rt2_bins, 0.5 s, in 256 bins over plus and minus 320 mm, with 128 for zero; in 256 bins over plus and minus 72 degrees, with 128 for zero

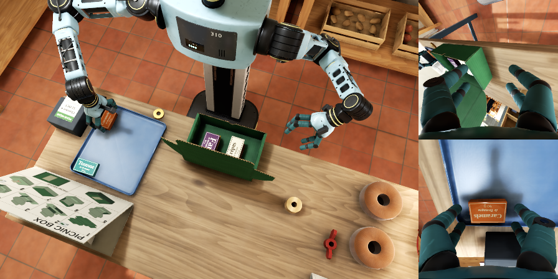R 390 -336 910, -1 0 -100, 100 -1 -1, 87, tips 18 -52 131, 19 52 131, -19 51 132, -19 -52 131. L 246 376 970, 35 -57 -74, 25 82 -51, 67, tips 19 42 131, 19 -42 131, -19 -42 131, -19 42 131. Base. Camera 692 250 1960, -31 -15 -94, -35 94 -3

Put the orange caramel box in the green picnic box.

0 128 128 121 128 128 128 54 128 128 128 128 128 128 128 128 128 128 128 128 128 128 128 128 128 128 100 128 128 128 128 128 128 128 128 128 128 128 128 128 128 128
